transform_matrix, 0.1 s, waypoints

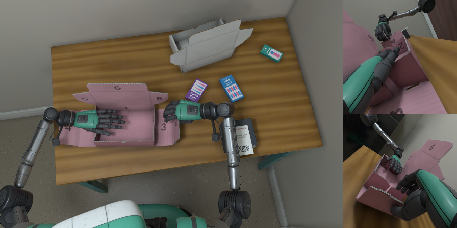R 503 -174 892, 5 46 -89, 12 88 46, 39, tips 15 19 124, 21 73 125, 4 72 125, -12 73 122, -28 75 109. L 497 107 806, -12 -46 -88, -3 89 -46, 29, tips 55 -104 74, 27 -143 97, 5 -153 102, -18 -145 97, -40 -123 85. Base. Camera 127 -153 2111, 31 -1 -95, -5 -100 0
right matrix: -0.992 0.117 0.048 0.503 0.126 0.879 0.460 -0.174 0.012 0.462 -0.887 0.892; gripper: 0.039; thumb: 0.015 0.019 0.124; index: 0.021 0.073 0.125; middle: 0.004 0.072 0.125; ring: -0.012 0.073 0.122; little: -0.028 0.075 0.109
left matrix: -0.993 -0.027 -0.118 0.497 0.031 0.885 -0.464 0.107 0.118 -0.464 -0.878 0.806; gripper: 0.029; thumb: 0.055 -0.104 0.074; index: 0.027 -0.143 0.097; middle: 0.005 -0.153 0.102; ring: -0.018 -0.145 0.097; little: -0.040 -0.123 0.085
base: 0.000 0.000 0.000

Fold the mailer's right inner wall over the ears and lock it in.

right matrix: -0.992 0.115 0.041 0.508 0.121 0.881 0.457 -0.136 0.017 0.459 -0.888 0.916; gripper: 0.036; thumb: 0.015 0.021 0.124; middle: 0.005 0.073 0.126; ring: -0.012 0.074 0.122; little: -0.028 0.076 0.109
left matrix: -0.991 -0.032 -0.130 0.496 0.031 0.887 -0.461 0.107 0.130 -0.461 -0.878 0.789; gripper: 0.031; thumb: 0.055 -0.102 0.077; middle: 0.005 -0.153 0.101; ring: -0.018 -0.145 0.098; little: -0.040 -0.122 0.085
